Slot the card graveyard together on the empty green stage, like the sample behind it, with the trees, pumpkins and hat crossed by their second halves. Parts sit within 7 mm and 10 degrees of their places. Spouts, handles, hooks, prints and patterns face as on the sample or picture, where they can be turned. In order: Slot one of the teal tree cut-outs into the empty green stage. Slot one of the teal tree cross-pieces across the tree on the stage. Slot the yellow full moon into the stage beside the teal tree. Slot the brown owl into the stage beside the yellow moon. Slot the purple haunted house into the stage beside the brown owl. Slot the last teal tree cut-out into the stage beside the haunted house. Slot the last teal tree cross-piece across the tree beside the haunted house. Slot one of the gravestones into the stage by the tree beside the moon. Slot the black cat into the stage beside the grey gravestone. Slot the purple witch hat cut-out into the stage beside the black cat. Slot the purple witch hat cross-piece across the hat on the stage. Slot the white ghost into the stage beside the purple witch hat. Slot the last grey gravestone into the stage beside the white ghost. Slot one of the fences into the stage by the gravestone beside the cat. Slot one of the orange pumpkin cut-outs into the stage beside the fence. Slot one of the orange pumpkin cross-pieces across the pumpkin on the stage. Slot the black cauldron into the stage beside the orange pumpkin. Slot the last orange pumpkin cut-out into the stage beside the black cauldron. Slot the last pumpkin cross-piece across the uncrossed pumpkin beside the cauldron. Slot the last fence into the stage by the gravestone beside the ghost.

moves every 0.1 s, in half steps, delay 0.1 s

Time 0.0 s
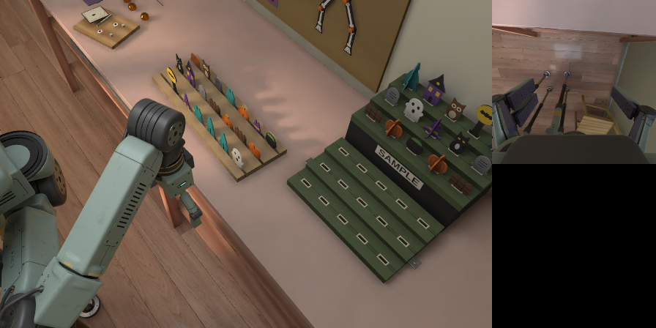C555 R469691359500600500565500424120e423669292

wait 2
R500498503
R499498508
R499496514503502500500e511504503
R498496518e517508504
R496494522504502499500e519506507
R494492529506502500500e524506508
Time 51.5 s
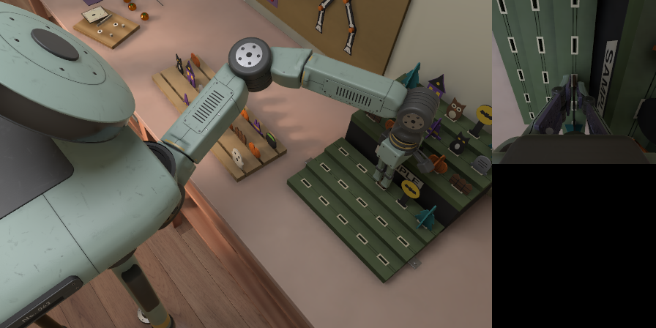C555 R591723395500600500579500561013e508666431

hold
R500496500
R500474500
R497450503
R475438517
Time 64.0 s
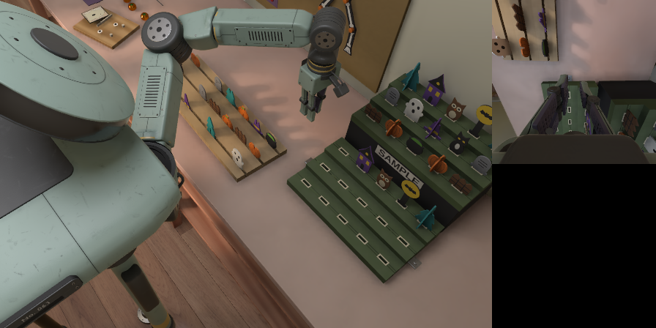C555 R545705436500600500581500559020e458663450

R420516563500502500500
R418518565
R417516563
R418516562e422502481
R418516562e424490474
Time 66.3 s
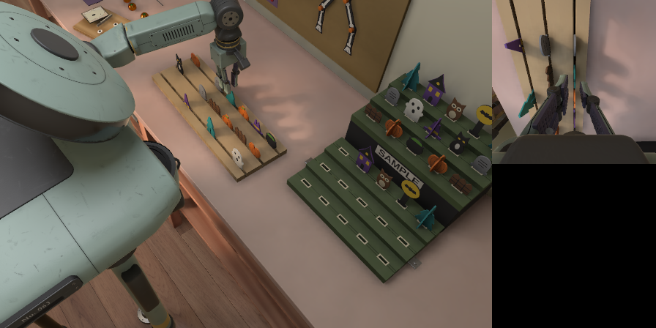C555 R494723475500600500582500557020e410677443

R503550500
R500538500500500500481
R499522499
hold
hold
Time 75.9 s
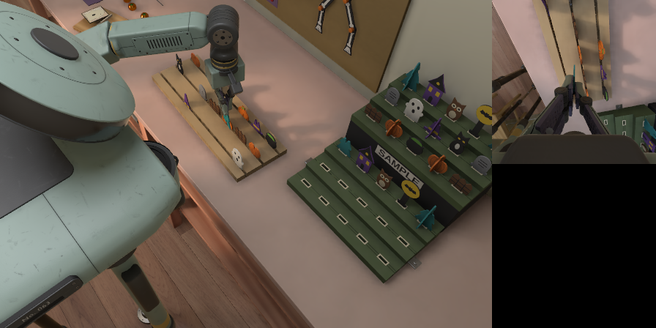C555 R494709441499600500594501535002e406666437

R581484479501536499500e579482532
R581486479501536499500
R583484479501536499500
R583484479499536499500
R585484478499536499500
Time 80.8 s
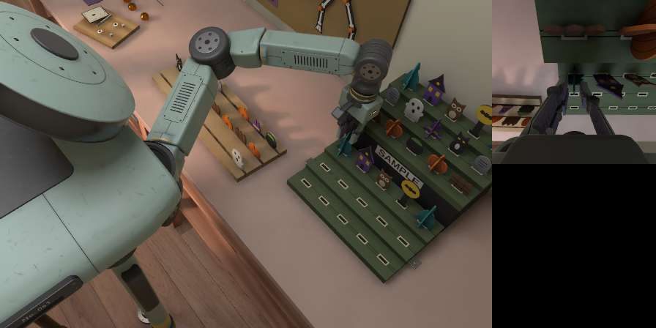C555 R571715422500600500560500420020e486671446

R472448520500486500500
R449456540500472500500
R433476554500466500500
R421496559500464500500
R417508563500462500500
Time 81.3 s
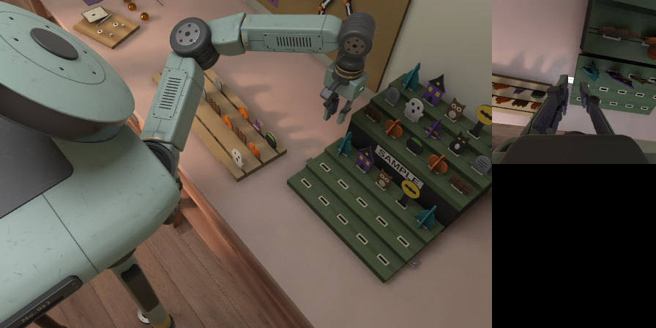C555 R559704431500600500575500434020e476665448

R420512560499464501500
R421514562499464501500
R420514563500462500500
R421512562500462500500
R418512562500462503500
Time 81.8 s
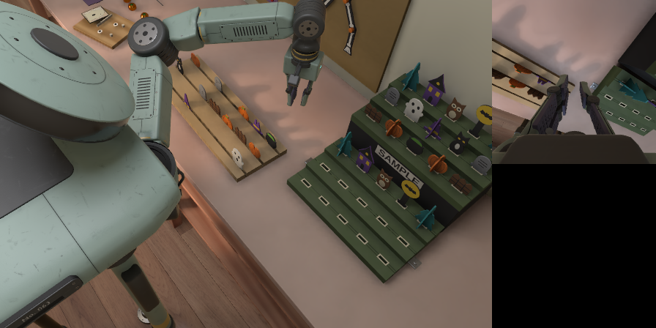C555 R537708448501600500593499464020e451667451

R420514560500464503500
R421516562501464501500
R420514563500464500500
R418512562500462500500
R418514562500462500500e436502479
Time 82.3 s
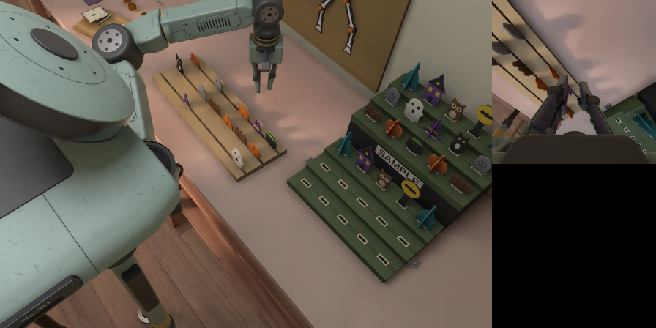C555 R515711465500600500600499498020e430670449

R420516563501464501500
R420516563501464501500
R421520559500462500500
R423528558500462500500
R430534554501464501500
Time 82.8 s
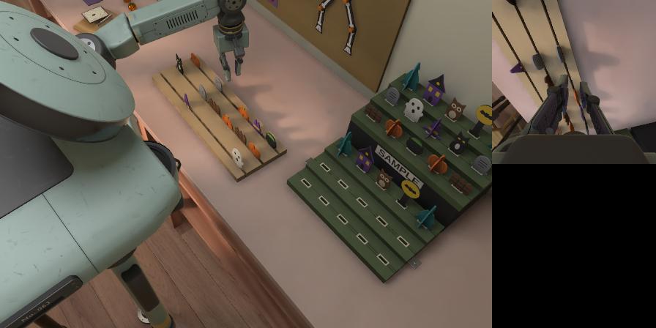C555 R493716481501600500594499533020e414672444

R455534537501464501500
R476534518500466500500
R493522507500480500500
hold
hold
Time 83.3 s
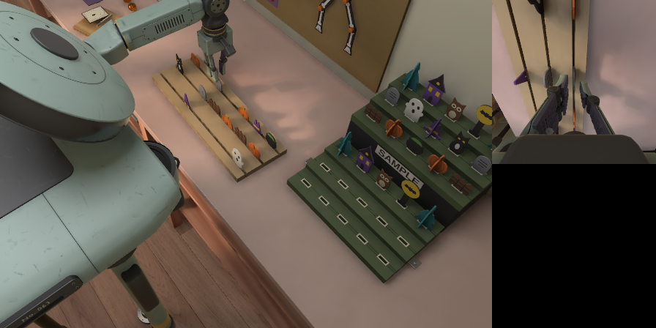C555 R484724489500600500582500557020e408676441

hold
hold
R499524499
R499546499500500500494
R500552500
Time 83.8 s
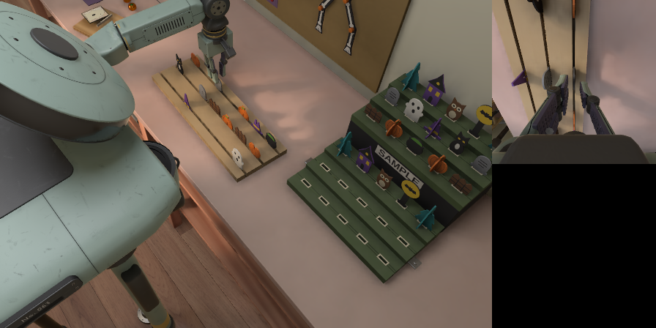C555 R484729488500600500582500557019e408678441

R500542500500500500481
R500522500
hold
hold
R500498500
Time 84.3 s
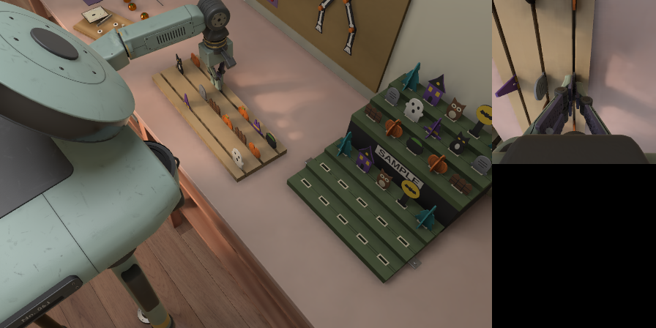C555 R484734488500600500582500557003e407681442

hold
R500498500
R500488500
R500472500
R501450499
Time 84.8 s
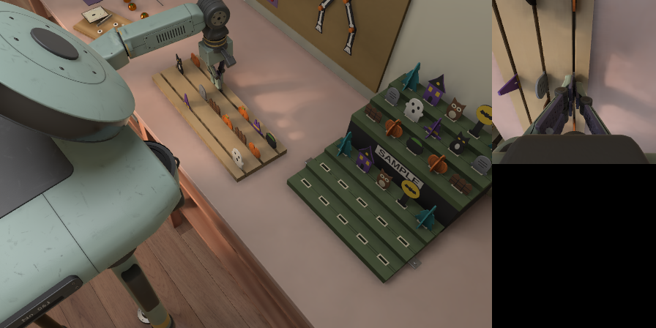C555 R484732488500600500582500557002e407680442

R505434493
R526436469
R550448442
R565466426499498501500
R574482418
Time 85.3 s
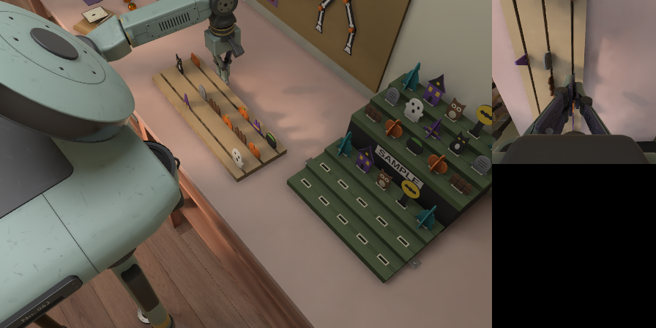C555 R492717480500600500582500557002e410672441

R574494415
R574498415
R574500415
R574502415
R574502415
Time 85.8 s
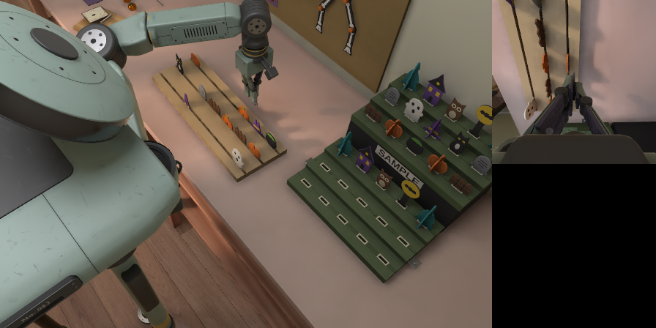C555 R512716456499600500582500557002e422667445

R573502416500498500500
R576500414
R574500415e580496515
R574500415e587512516
R574502418e590504508
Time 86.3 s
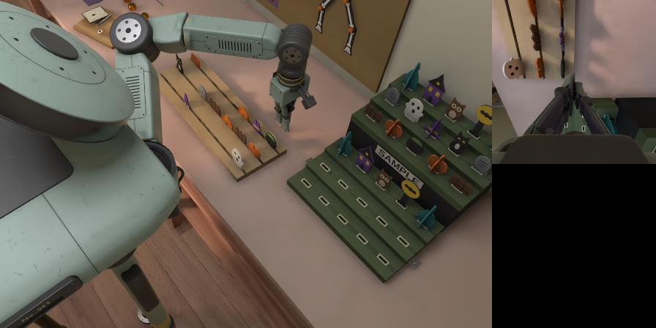C555 R532716433499600500581501558002e442663449

R574502418
R573500416500498497500
R574500415e599516495
R573500416e604524491
R573502416
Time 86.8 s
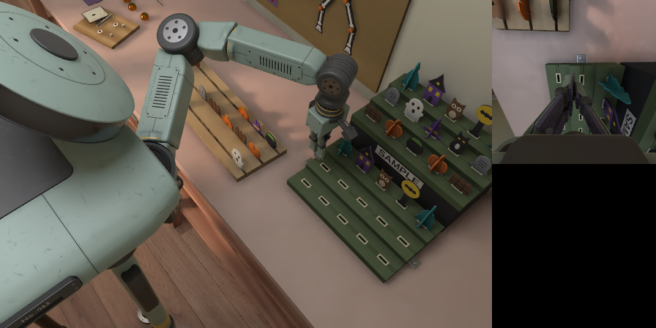C555 R553716410500600500581500559002e469663449

R574500415
R574500415
R574502415
R573500416499498499500
R574500415
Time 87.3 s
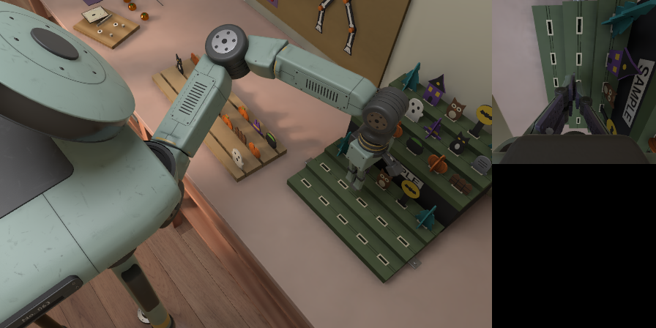C555 R573717387499600500581500559002e496663438

R576502414
R574506418
R573514419
R567522425
R547530448
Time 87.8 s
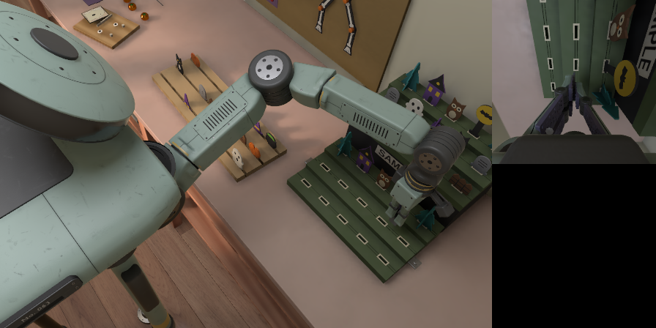C555 R593719364499600500580501560002e519664420

R527534470
R512524492
hold
R500500500500498500500
hold
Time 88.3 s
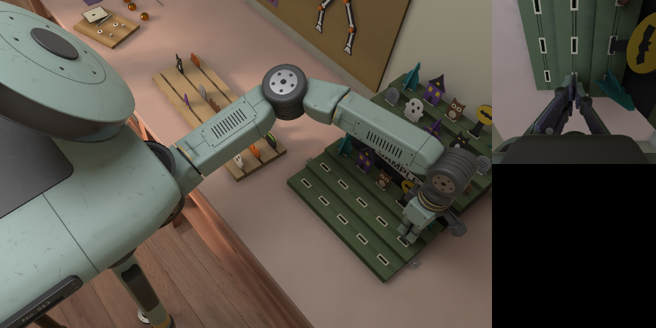C555 R598724358500600500580500560002e526668412

R500500500
hold
R501506501
R501516501
R501524501
R501528501
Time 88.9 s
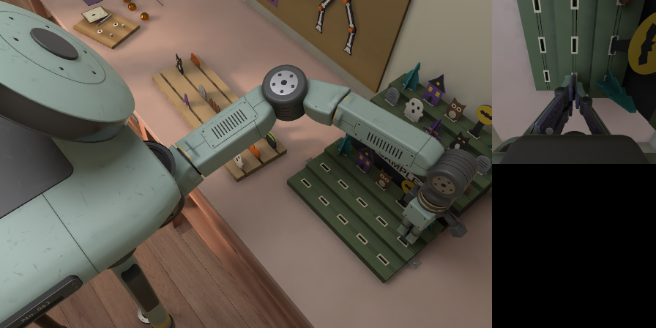C555 R598726358500600500580500560002e526668412

R500526500
R500524500
R500510500
R500504500
R500502500
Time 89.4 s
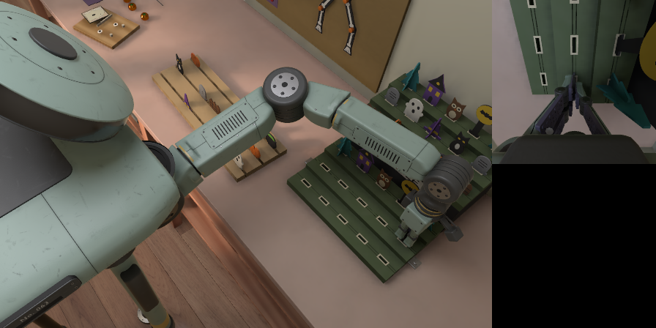C555 R598730358500600500580500560002e527670413

hold
hold
R500500500500500500510
R500500500500500500514
hold
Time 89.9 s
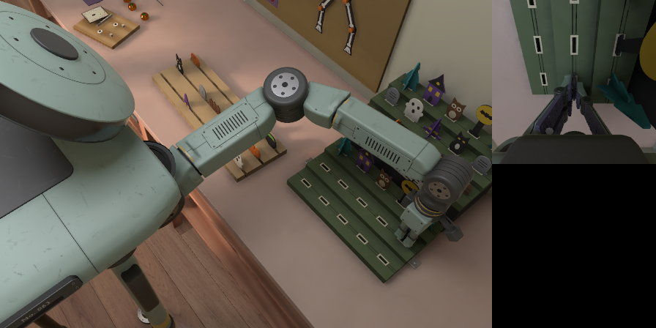C555 R598730358500600500580500560008e527670413

R500498500
hold
R500494500
R500472500
R497446505
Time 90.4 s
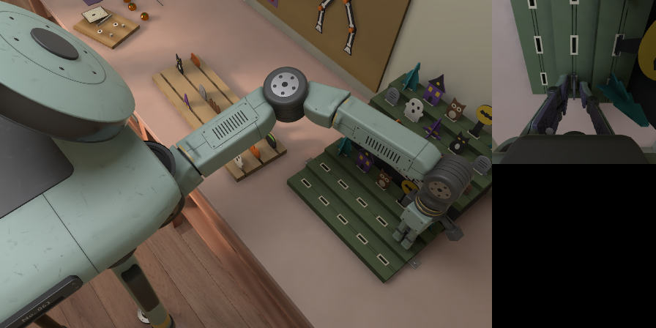C555 R598727358500600500580500560020e526669413

R476436524
R453440547
R437460567
R427480578500502500500
R420492582
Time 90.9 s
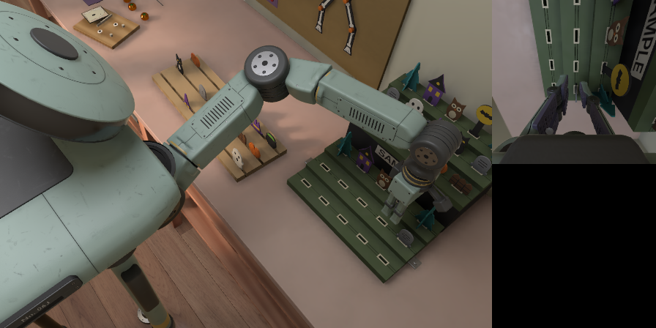C555 R588715369501600500580499560020e517662421

R419498583
R422500580500500503500
R422500580
R420500582
R419500583
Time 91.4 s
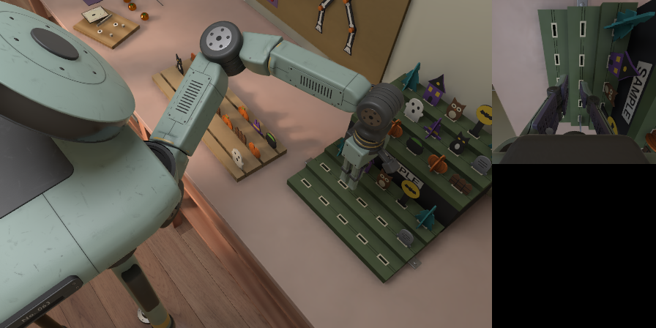C555 R566714391501600500580499560020e493661439

R420500582
R421500583500502503500
R423500582
R421500583
R420498582
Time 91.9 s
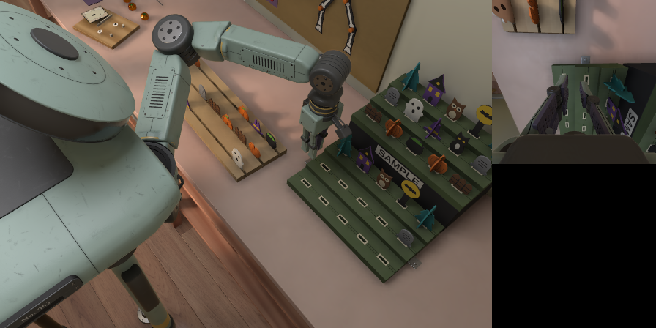C555 R545714413500600500581500559020e466664450

R420498582
R420500582
R422500580
R423498579501502501500e407504483
R424498581e409488473
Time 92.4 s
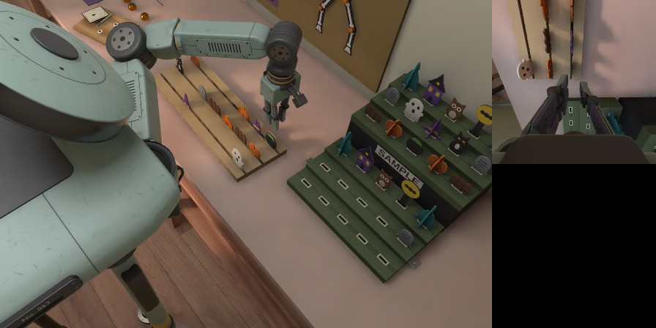C555 R523713436500600500581500559020e438670451

R423498582e418498474
R422500580e429512477
R422500580e431500470
R421498583e437486465
R423498579e447496470
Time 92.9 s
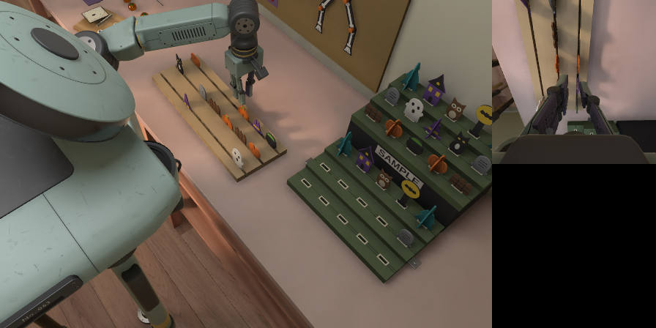C555 R499713460500600500581500558020e413670442

R423500579e455508476
R423500582500502500500
R421498583e469494477
R422498580e475480474
R422498580e481488482
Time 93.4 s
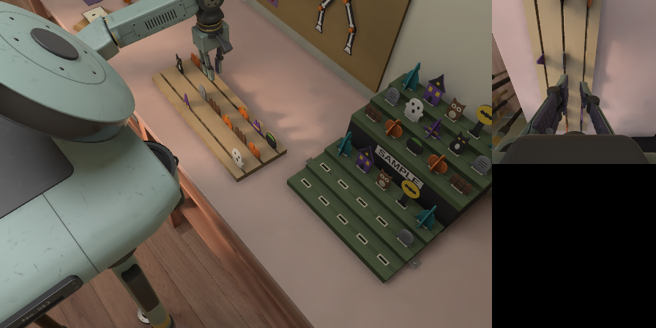C555 R480713480500600499582500557020e404671437

R420500582
R423504579
R426510579
R432518574
R453530552501502501500
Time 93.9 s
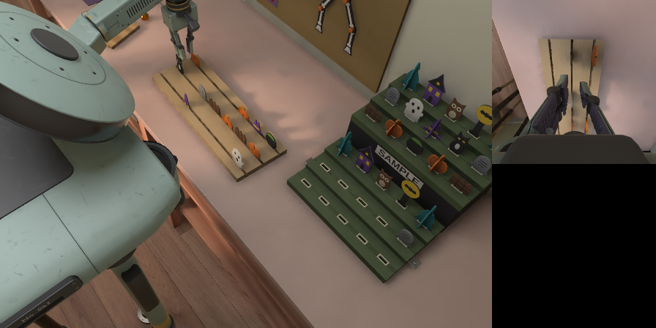C555 R459714502501600499582500558020e401672435

R474534528
R492524512
hold
hold
hold
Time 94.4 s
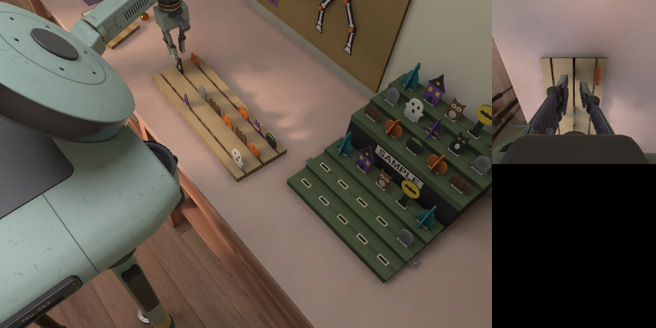C555 R454719508500600499582500557020e401675436

R500524500
R499546499500500500494
R499550499
R500540500501500499480
R500522500
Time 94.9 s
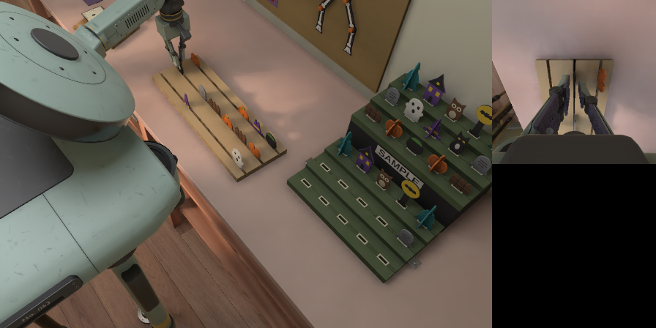C555 R453728508500600500582500557011e400679436

R500506500
hold
hold
hold
R500496500
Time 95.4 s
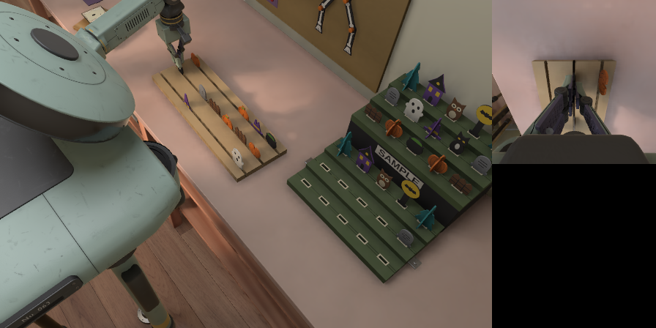C555 R454730508500600500582500557002e399680436

R500486500
R500474500
R501454499
R504436496
R523428477
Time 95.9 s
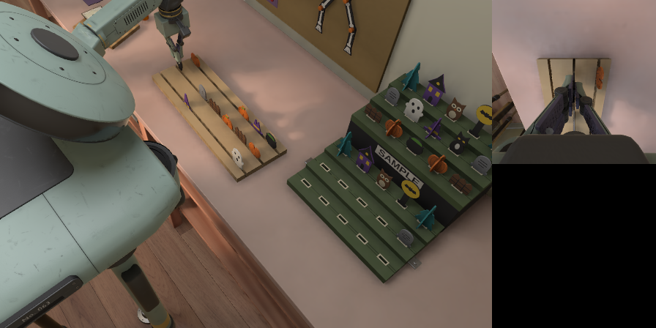C555 R454722507501600500582499557002e400677436

R545432455
R562456437
R574476426499498501500
R578490422
R578498422
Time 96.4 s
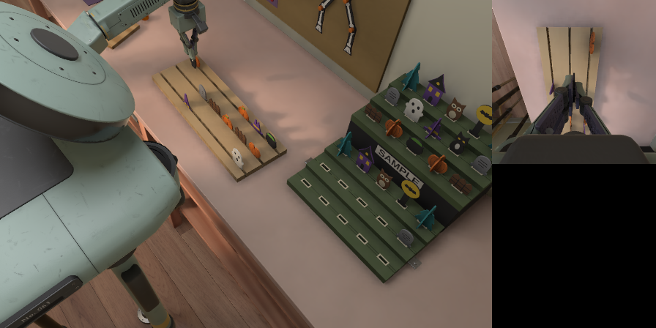C555 R470709490499600501582500558002e402668435

R580502421
R580502421
R578502422
R580502418
R578504422
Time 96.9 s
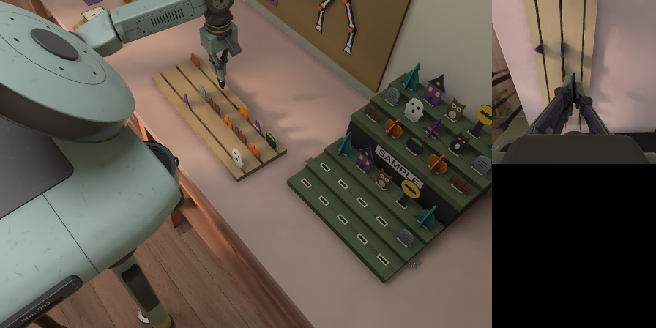C555 R490709471499600501582500558002e407665437

R577502424499498499500
R580502421e550476517
R577502421e556480517
R578502422e565506531
R577502424e572512533
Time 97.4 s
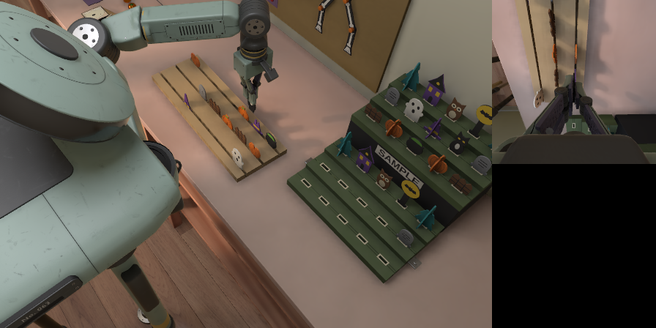C555 R511710449499600501581500558002e420660441

R577502424
R578502420e587500522
R580502421e592512522
R578504422499498499500e595506514
R577502424e592488501
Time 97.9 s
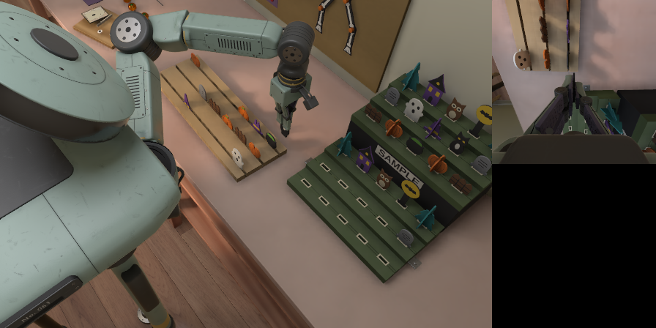C555 R534711426499600500581500559002e448661449

R578500420e599500500
R577502424e603516499
R577504424e604508488
R580502421e602494476
R578502420
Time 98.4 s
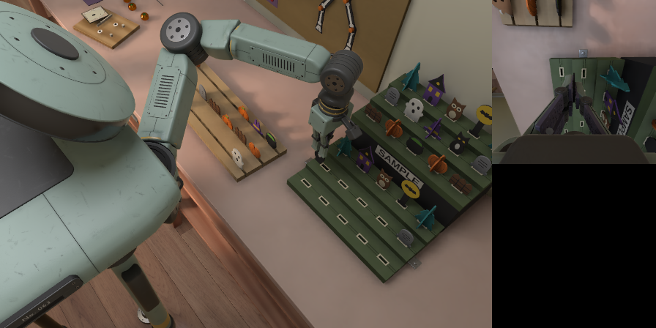C555 R553711407499600500581501559002e471662448

R578502422
R580502421
R580504421500498497500e596514455
R580508421e599530452
R577516424e591528446
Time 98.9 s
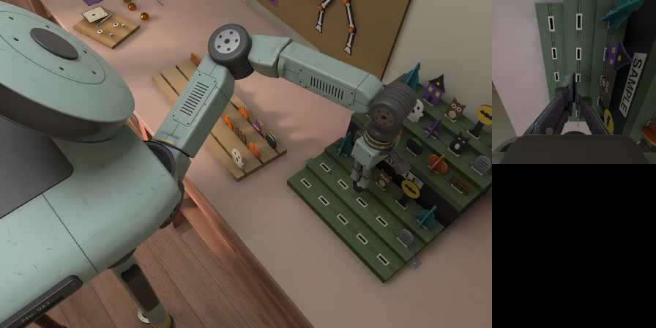C555 R577712383500600500580500560002e503663434

R571522429
R550530451
R525534477
R510522494
hold
